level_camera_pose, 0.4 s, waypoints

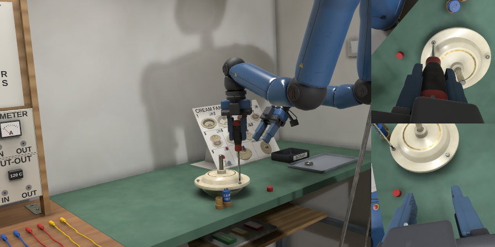R 268 272 1462, -59 74 -32, -47 0 88, 50. L 159 229 1288, 0 100 1, -96 0 29, 30. Base. Camera 438, -1 14 99, 100 6 0
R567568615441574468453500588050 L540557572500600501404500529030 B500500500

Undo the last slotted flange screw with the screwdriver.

R567568615441574468452500588050 L540555572500600500407500537000
